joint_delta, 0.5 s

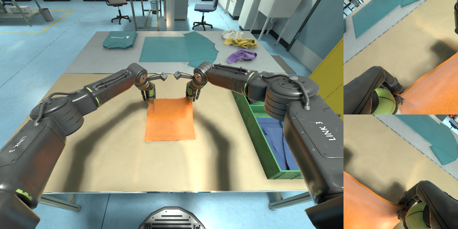R joints 85 14 -107 52 84 -50 43, 650 -90 902, -22 8 -97, 98 5 -21, 0, tips 12 48 121, 21 55 125, 2 57 126, -12 50 122, -27 51 110. L joints 73 18 -80 55 63 -62 40, 643 100 898, -22 -9 -97, -97 5 22, 0, tips 10 -49 121, 20 -53 125, 4 -57 126, -12 -50 122, -28 -52 109. Torso joints 475. Base. Head 0 50. Camera 103 0 1439, 64 0 -77, 0 -100 0

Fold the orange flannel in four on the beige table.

R436394551252554509331500t508526486i499480491m502488495r500501500l500500500 L491412518305526556389500t510474485i500517492m501513494r500499500l500499500 B500500500 E500500
